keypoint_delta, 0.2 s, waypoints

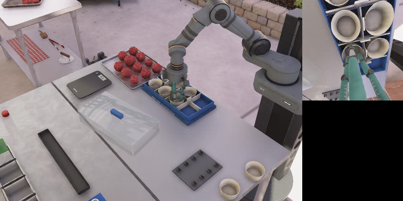R 85 1039 1189, 0 100 0, 37 0 93, 38. Base. Camera 1092, -3 66 75, 100 5 0

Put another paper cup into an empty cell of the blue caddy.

R501504500496500496500500504
